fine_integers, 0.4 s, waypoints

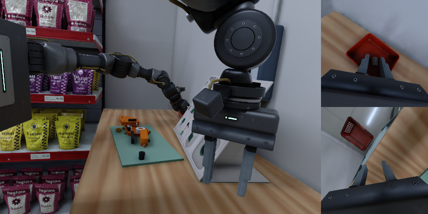R 619 -111 116, 0 0 -100, -86 51 0, 42. L 693 739 26, 57 41 -71, 58 -82 0, 30. Base. Camera 503 -383 281, 2 98 -19, 100 -1 7
61886,-11145,11583,15514,-27318,-64,4193,69261,73920,2604,-25829,-8186,-10577,2956,0,0,0

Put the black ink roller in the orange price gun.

61877,-11141,11585,15518,-27322,-54,4193,69225,73903,4712,-25935,-8219,-10407,2956,-2,0,0
